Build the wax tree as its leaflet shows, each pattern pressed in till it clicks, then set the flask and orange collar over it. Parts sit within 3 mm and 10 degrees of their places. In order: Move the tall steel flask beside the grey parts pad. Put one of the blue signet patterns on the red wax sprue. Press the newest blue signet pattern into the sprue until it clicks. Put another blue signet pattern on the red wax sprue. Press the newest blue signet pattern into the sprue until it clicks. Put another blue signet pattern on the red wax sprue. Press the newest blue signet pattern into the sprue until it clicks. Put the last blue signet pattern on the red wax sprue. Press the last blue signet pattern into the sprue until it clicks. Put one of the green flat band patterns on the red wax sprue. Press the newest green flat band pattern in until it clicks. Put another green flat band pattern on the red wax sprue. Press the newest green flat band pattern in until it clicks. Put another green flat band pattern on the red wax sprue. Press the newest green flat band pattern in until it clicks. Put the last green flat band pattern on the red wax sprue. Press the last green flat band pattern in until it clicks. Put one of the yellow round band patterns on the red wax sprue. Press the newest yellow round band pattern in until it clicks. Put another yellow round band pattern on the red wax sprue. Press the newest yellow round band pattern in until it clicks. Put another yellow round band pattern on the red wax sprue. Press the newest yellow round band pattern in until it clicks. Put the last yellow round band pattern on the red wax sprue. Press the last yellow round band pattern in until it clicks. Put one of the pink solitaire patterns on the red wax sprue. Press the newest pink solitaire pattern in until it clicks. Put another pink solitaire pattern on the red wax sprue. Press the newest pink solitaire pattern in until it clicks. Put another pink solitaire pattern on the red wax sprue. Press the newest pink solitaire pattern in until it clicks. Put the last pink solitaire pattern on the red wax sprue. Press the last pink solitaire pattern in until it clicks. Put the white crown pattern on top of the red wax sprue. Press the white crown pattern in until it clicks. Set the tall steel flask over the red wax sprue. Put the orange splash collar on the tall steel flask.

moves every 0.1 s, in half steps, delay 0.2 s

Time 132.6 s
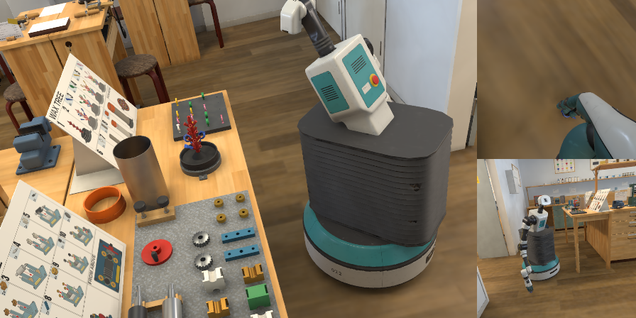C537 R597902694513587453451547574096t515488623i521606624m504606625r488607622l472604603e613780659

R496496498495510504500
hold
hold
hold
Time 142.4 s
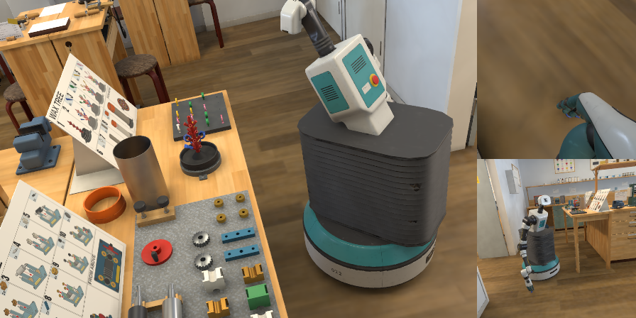C537 R594901693505585448456548575096t515488623i521606624m504606626r488607622l472604603e614780659

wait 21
R497496500
R494496499
R494498499
R497500500
R500500500
R500500500
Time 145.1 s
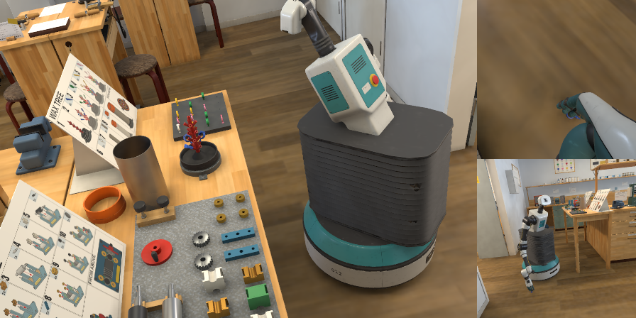C537 R593901693505585448456548575096t515488623i521606624m504606626r488607622l472604603e613780659

R500500500
R500500500
R502500499
hold
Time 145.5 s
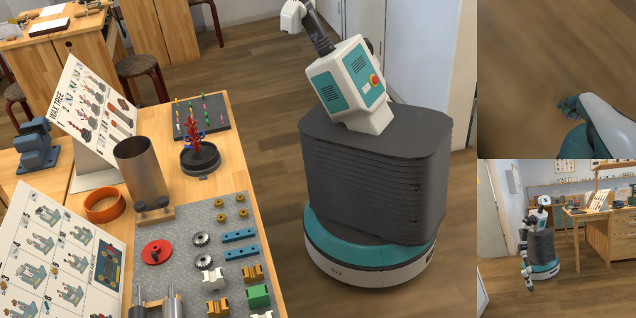C537 R593902693505585448456548576096t515488623i521606624m504606626r488607622l472604603e612780660

R500500500
hold
R499500498
hold
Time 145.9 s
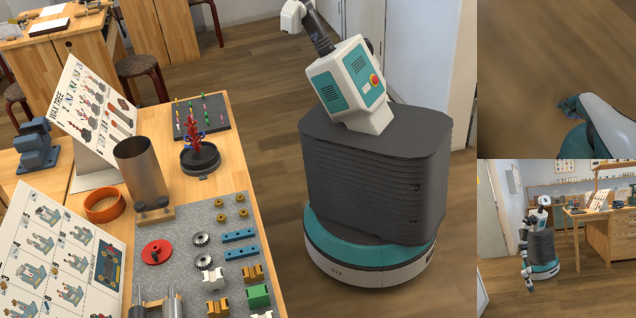C537 R594903693505585448456548575096t515488623i521606624m504606626r488607622l472604603e612780660

R500500500
hold
R500500500
hold
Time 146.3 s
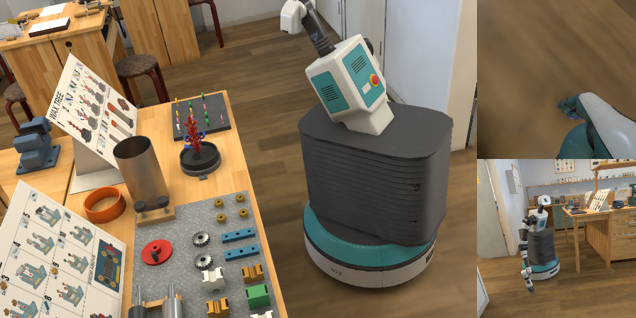C537 R594903693505585448456548576096t515488623i521606624m504606626r488607622l472604603e611781661

hold
R502500499
hold
R500500500
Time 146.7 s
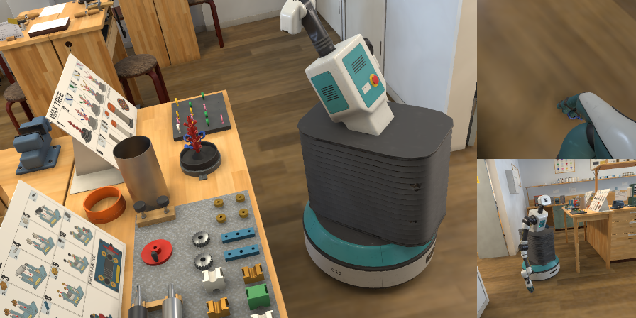C537 R594904693505585448456548576096t515488623i521606624m504606626r488607622l472604603e610781661

hold
R499500498
R499502498m499502499
R500496500r500502500
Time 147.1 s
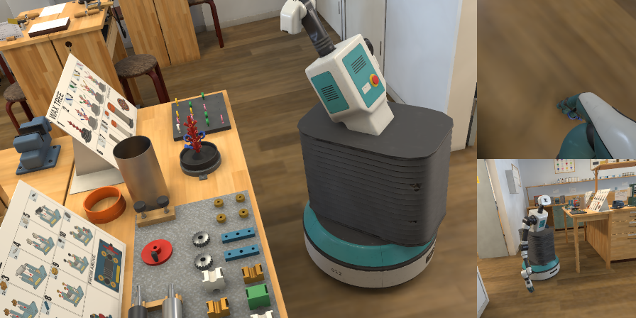C537 R594904693505586449456548576096t515488623i521606624m505605626r488606622l472604603e609781662

R500494497r500503499
Rm499503500
Rr499502499
Rm500501500
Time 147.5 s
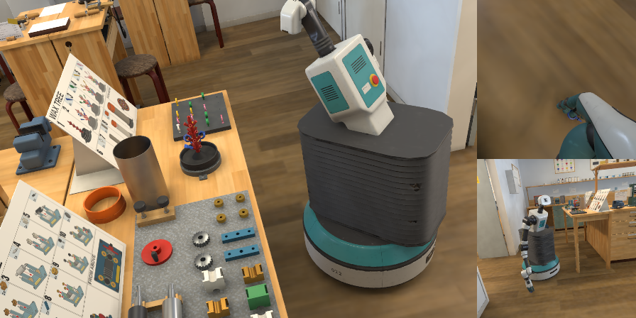C537 R594904693505586449456548576096t515488623i521606624m504607625r488607621l472604603e610781661

Rr500500501
hold
Rr500499500
Rm500499500
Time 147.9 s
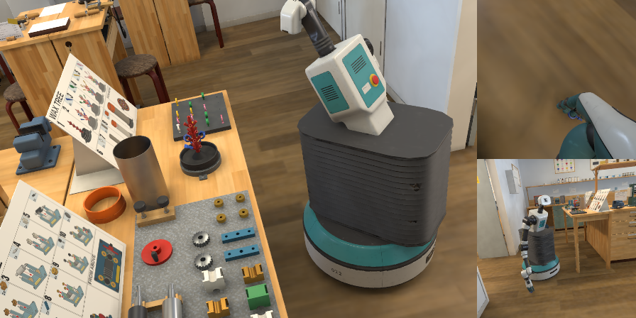C537 R594904693505586449456548576096t515488623i521606624m504607625r487608622l472604603e610781662

hold
hold
hold
Rm501499501
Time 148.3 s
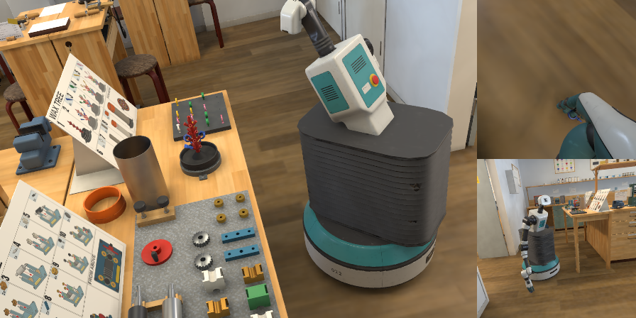C537 R594904693505586448456548576096t515488623i521606624m504607625r487607621l472604603e610781662

hold
hold
hold
hold
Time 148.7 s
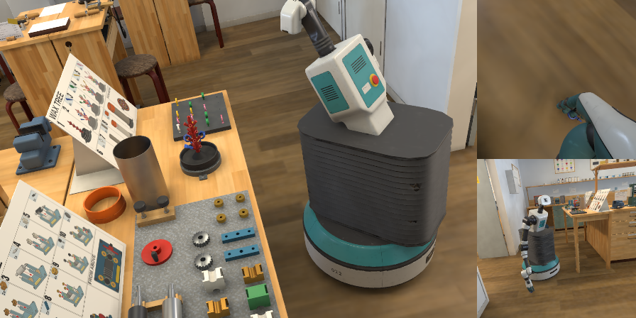C537 R594904693505586448456548576096t515488623i521606624m504606626r487607621l472604603e609781662

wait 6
Rm499500500
hold
hold
hold
hold
Rm500500499
hold
hold
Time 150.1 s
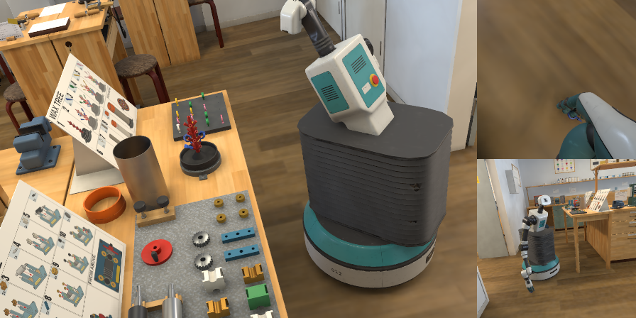C537 R594904693505586448456548576096t515488623i521606624m504606625r487607621l472604603e610781662

hold
hold
Rm500500501r501500500
hold
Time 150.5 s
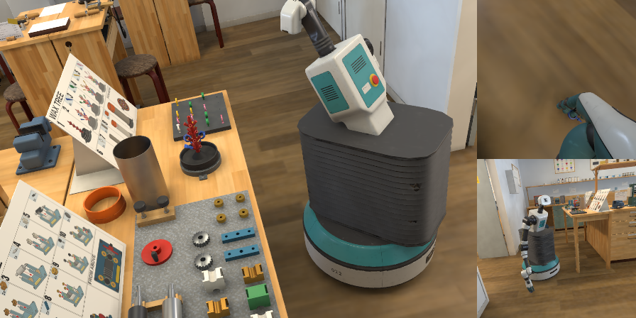C537 R594904693505585448456548576096t515488623i521606624m504606625r487607621l472604603e609781662

hold
hold
hold
Rm500501500
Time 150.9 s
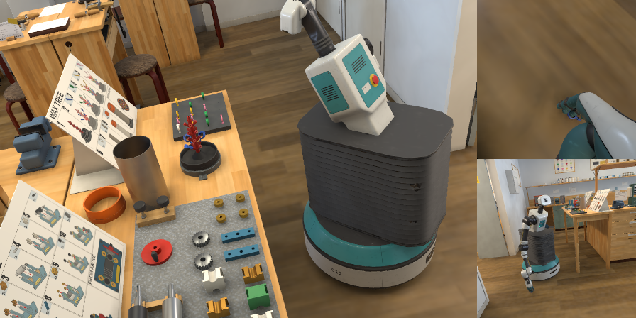C537 R594904693505585448456548576096t515488623i521606624m504606626r488607621l472604603e609781662

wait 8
Rm500501499
hold
hold
hold
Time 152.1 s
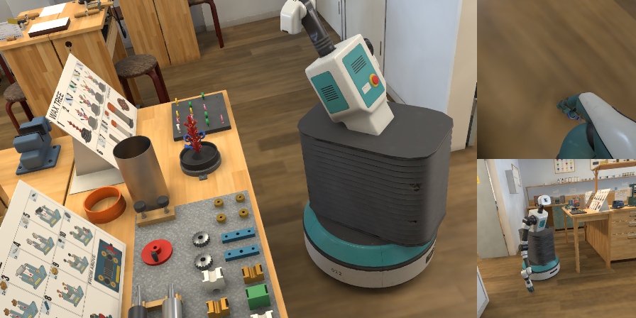C537 R594904693505586448456548576096t515488623i521606624m504606625r488607621l472604603e610781662

hold
Rm500499501
hold
hold
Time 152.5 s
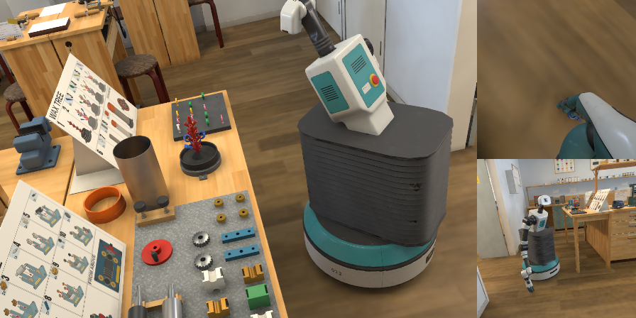C537 R594904693505585448456548575096t515488623i521606624m504607625r488607621l472604603e609781662

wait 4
Rm499500500
hold
R499498498
R500500500
hold
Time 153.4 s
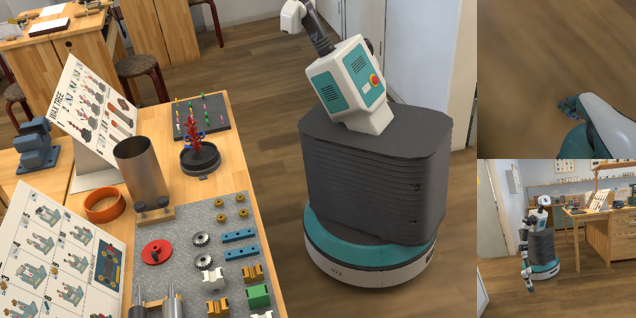C537 R594904693505586448456548576096t515488623i521606624m504606625r488607621l472604603e610781662

R502500499
Rr499501500
hold
Rm499503499
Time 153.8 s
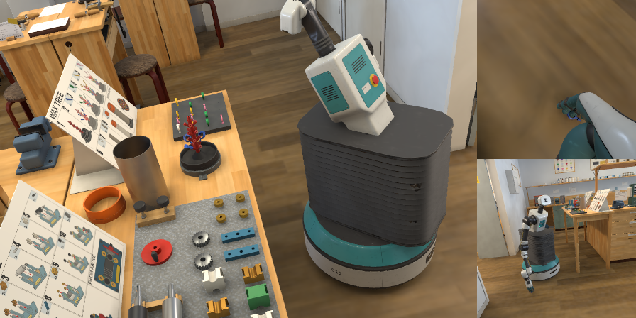C537 R594904693505586449455548576096t515488623i521606624m504605625r488606622l472604603e609781662

Rr499502500
hold
Rm500503500r498503500
hold
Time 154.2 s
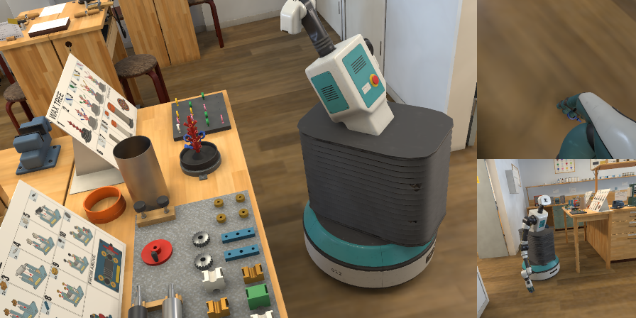C537 R594904693505586449455547576096t515488623i521606624m504605625r488606622l472604603e609781662

Rm500503500
hold
Rr497504499
hold
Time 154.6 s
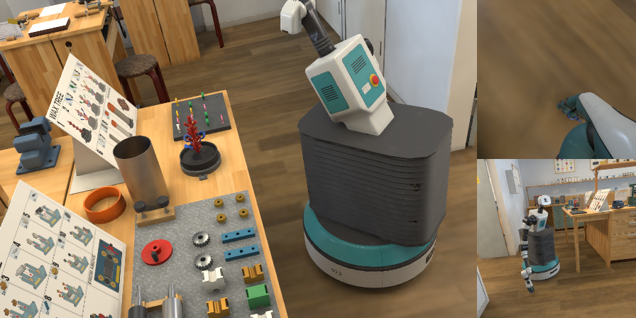C537 R594904693505586449455547576096t515488623i521606624m504606625r488606622l472604603e609781662

hold
Rm500503500r497504498
hold
R500500497m500504500r497505498
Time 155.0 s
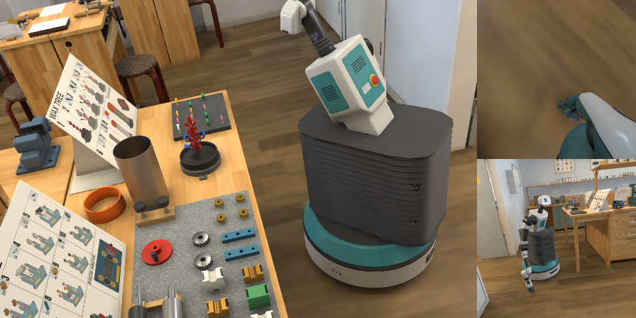C537 R594904693505586449455547576096t515488623i521606624m504606625r488606622l472604603e609781662

hold
hold
hold
hold
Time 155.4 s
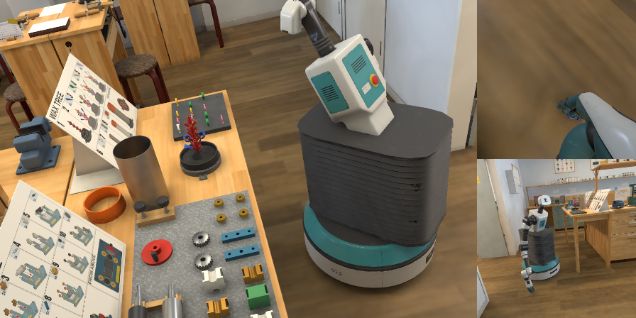C537 R594904693505586450455547576096t515488623i521606624m504606625r487607621l472604603e609781662

hold
Rr499504500
hold
Rm500505499
Rm499505499
hold
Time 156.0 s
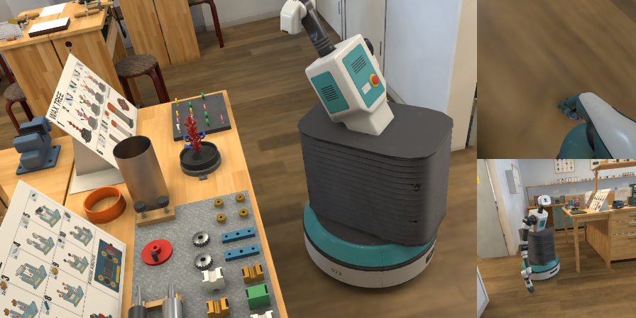C537 R594904693505586450455547576096t515488623i521606624m504606626r487607622l472604603e609781662

Rr499504498
R499498496
R499496496
R500494497496500501500
R499492498
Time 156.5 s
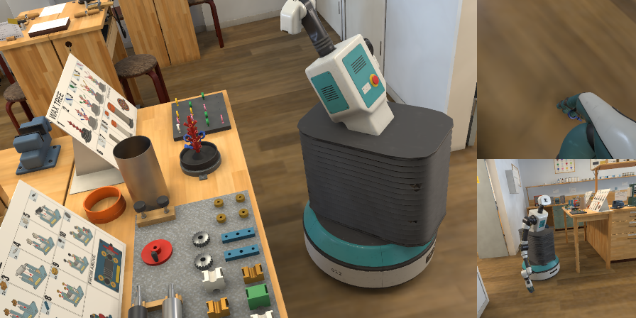C537 R594904693505586450456547576096t515488623i521606624m504607625r487608621l472604603e609781661

R499490498r501498501
R500490500m500501500r501497501
R502488499m501497500r501497501
R500486500m501496500r501498501
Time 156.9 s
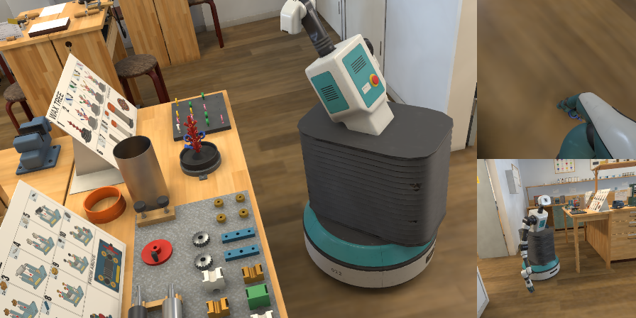C537 R594903693505585448455548575096t515488623i521606624m503610625r487609621l472604603e611781661

R500486500
R500488500
hold
hold
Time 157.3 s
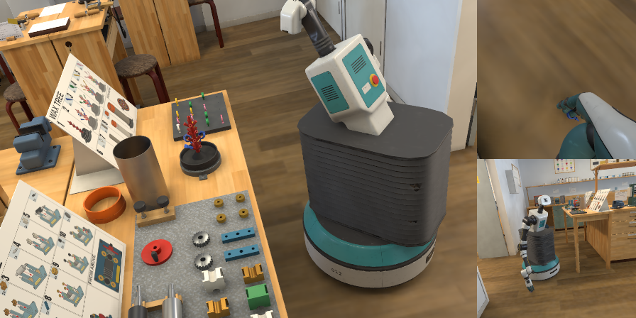C537 R594901693505585448455548575096t515488623i521606624m505607625r488607622l472604603e613780660

hold
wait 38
R500494500t500502501i500497501m499497500r500497500l500499501
Rt500505501i500495501m499494500r500495500l500497502
Rt500505501
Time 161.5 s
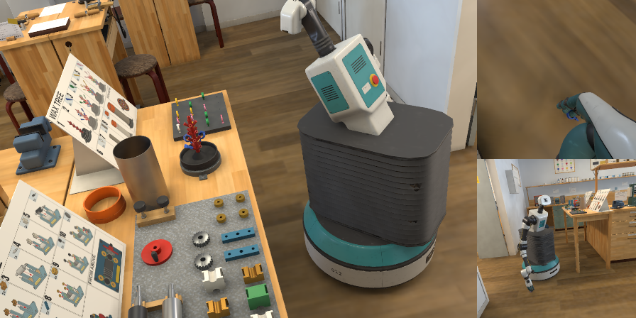C537 R594901693505585448455548575096t515488623i521606624m505607625r488607622l472604603e614780659

R500494500t500506502i500498501m500499501r500497500
Rt500516502i500493502m500496501r500495500l500497502
Rt500528502i499486503m500493501
Rt501540497i499479502m500489500
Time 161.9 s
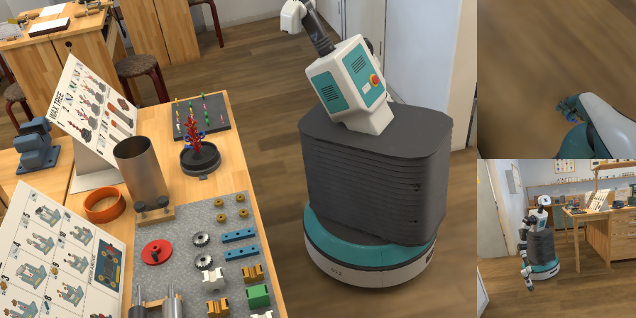C537 R594900693505585448455548575092t515494625i521601626m504602625r487601622l472600604e614780659

Rt502534495i499482501m500490500
Rt501516496i500487498m500489499r500497500l500497501
R500494500t499468500i501513497m500502499r500496500l500497502
Rt498462502m500506500r500498500l500498501
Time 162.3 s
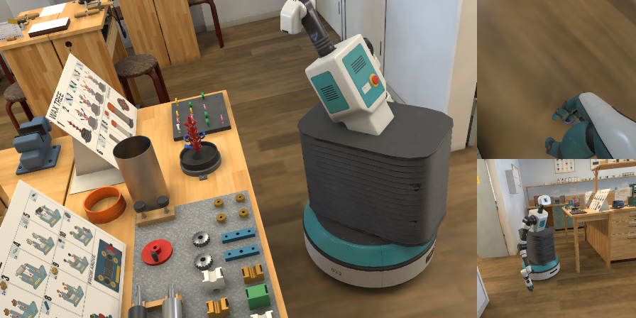C537 R594900693505585448455548575033t517536623i520578628m504589626r487597622l472598606e614779659

Rl500499501
Rl501500500
Rl501500500
Rt500504500i500498500m500499500r500497500l500498501
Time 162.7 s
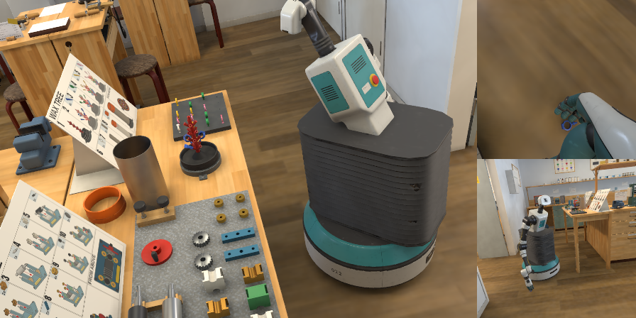C537 R594900693505585448455548575077t515501624i521593625m504594626r487594622l472595607e615779659

Rt501514501i500493501m500496500
R499494498t500506501i500496501m500498500
Rt501514499i500491500m500495499
Rt500499500i500501500m500499500r500496500l500497501
R502496499t500511499i500495500m500496500
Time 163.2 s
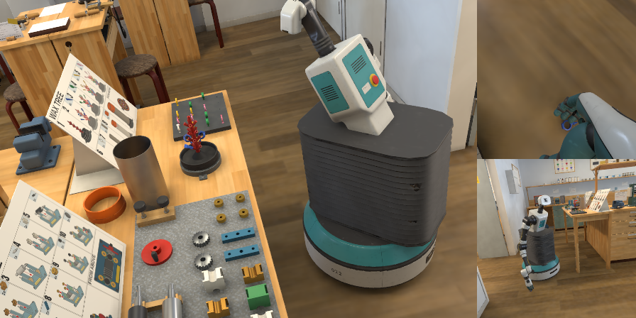C537 R594900693505585448455548575065t515509625i521588626m504591626r487592622l472593608e615779659

Rt500498499i500500499m500499500r500494500l500495501
R500494500t500508499i500494499m500497500
Rt500496500i500498500m500495500r500496500l500495500
R500494500i500498500r500496500
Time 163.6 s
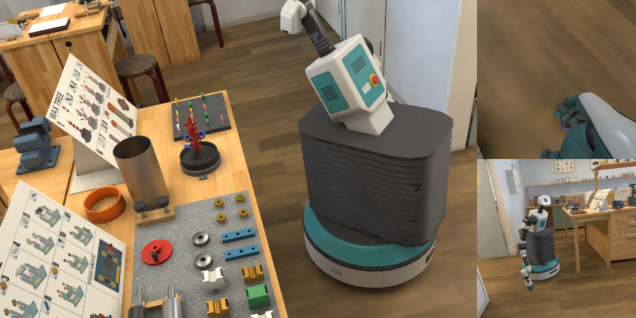C537 R594900693505585448455548575054t515516625i521584626m504588625r487587622l472589609e615779658

Rt500497500i500499500m499500500
Rt500512499i500494500m500499500r500495500l500497500
R500494500t500502500i500497500m500495500l500497500
Rm500495500
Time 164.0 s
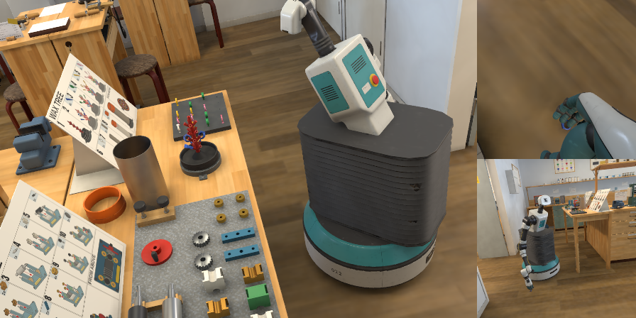C537 R594899693505585448455548575054t515513624i521581625m504583625r487582622l472584609e616779658

Rt500499500i500499500m500499500
Rt500498500i500501500m500498500
Rt500502500i500498500m500499500r500497500l500497500
R500496500t501513498i500493499m500495499
Rt500504500i500497500m500499500
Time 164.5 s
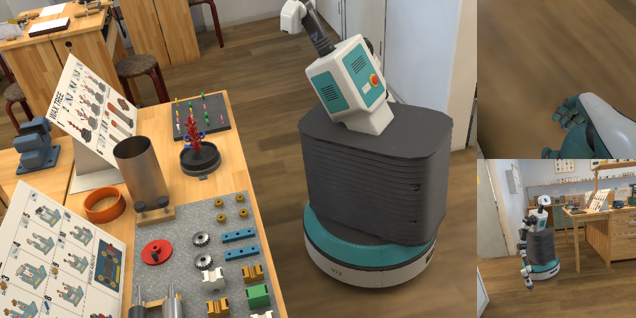C537 R594899693505585448455548575046t515517624i521578625m504579625r487579622l472581609e616779658

Rt501514497i500493499m500495499l500499500
Rt499493501i500502501m500498501
Ri500503500
hold
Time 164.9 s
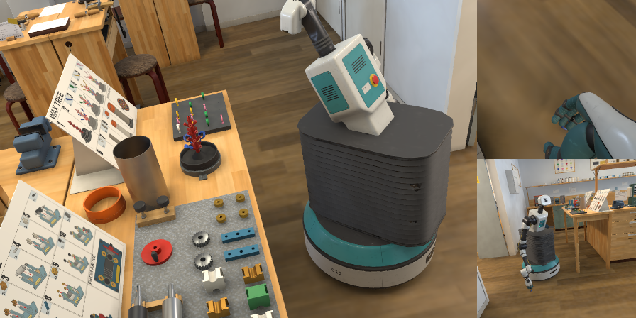C537 R594899693505585448455548575030t516528623i521571625m504575625r488576622l472578609e616779658

hold
Rt500499500
R500496500t500495500i500504500m500505499r500504500l500504500
R506494501503496497500
R513492503505492496500t500495500i500505500m500505500r500505500l500505500
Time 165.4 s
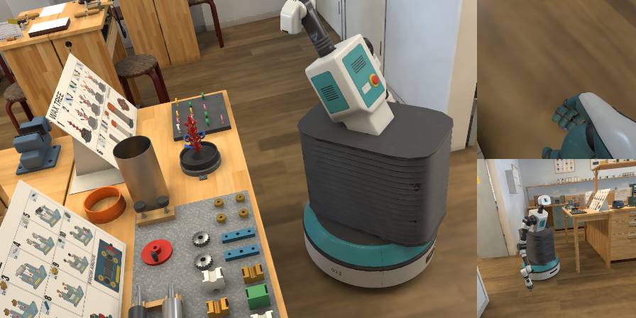C537 R594899693505585448455548575043t515518624i521576625m504576626r487577622l472579609e616779658

R516492500506492495500t500494500i500506500m500506500r500506500l500506500
R515492503506492495500
R516492500506492495500t500492500i500507500m500507500r500507499l500506499
R515492503506490495500t500495500l501503500
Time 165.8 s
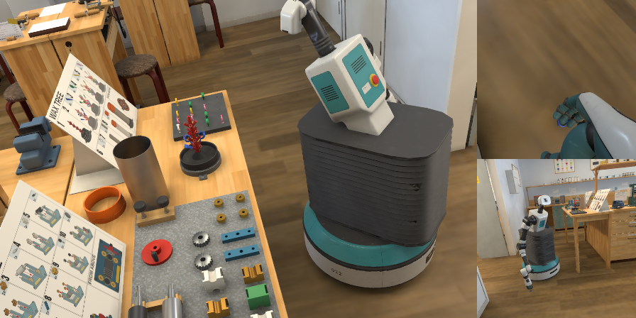C537 R597898693510587452453547575058t515511624i521583625m504583625r487584622l472587609e618778657

R517492502506490495500t500492500i500508500m500508500r500508500l501505499
R515492503506490495500t500495500i500505500m500505500r500505500l501502500
R515492503506490495500t500491500i500508500m500509500r500508500l500507497
R514492501506492495500t500495500i500505500m500505500r500505500
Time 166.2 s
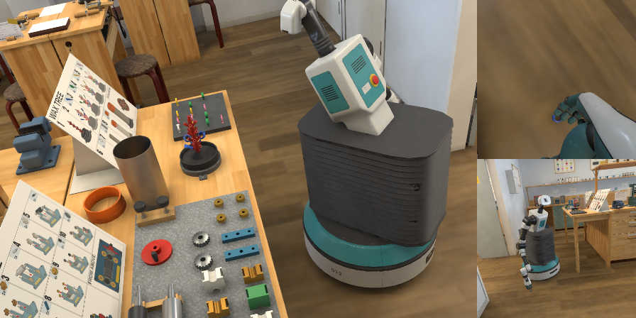C537 R600897694516588456450546573072t515504625i521591625m504590625r487591622l473592608e619777655

R516492500508492494500t501491500i500506501m500509500r500509500l499508496
R516492500506490495500t501495500i500505500m500506500r500506500
R515492503506490495500t501492498i500507499m500509500r500509500l500506497
R515492503506492495500i500506499l500503499
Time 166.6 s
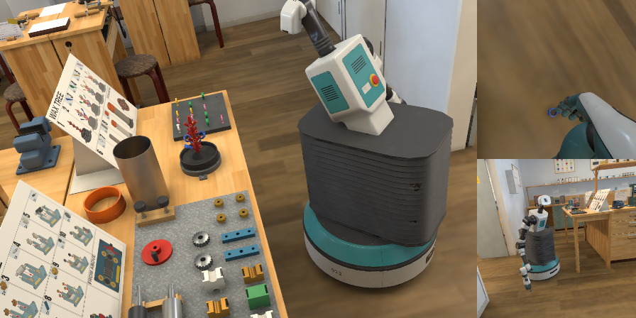C537 R604896695522589461447545572091t515494625i521599626m504600625r487600622l472599605e621777654

Rt500496499l500502499
R503496500502498499500l500501499
hold
Ri500502499
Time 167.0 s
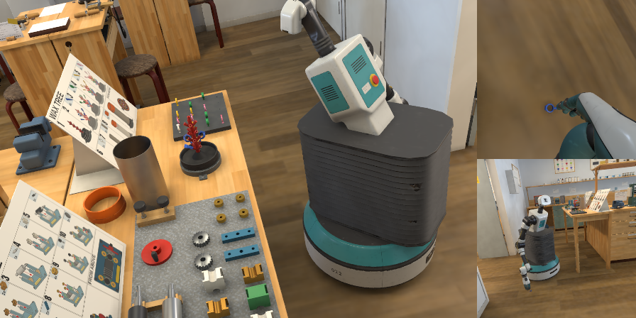C537 R606896695526590465445544571096t515488623i521604625m504606625r487607622l472603603e623776652

hold
hold
hold
hold
hold
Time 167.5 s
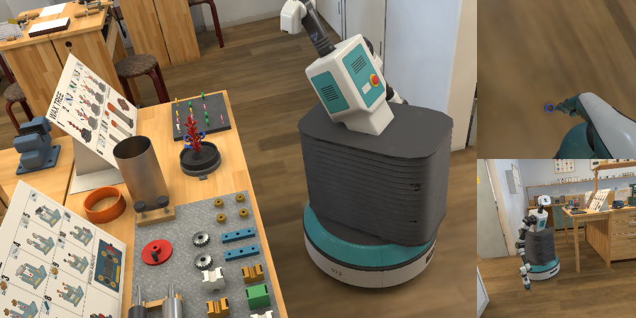C537 R606896695527590465445544571096t515488623i521602626m504606625r487607622l472604602e623776653

R500500500502488499500t500503501i500501500m500499500r500497500l500498501
R500504500502476499500t500511503i500497501m500497500r500494500l500497502
R499506498500472497500t500503501i500501500m500499500r500495500
R499506498500472497500t500515503i500492502m500494501r500495500l500496502
R497506500502472496500t500501500i500500499m500495500l500499501
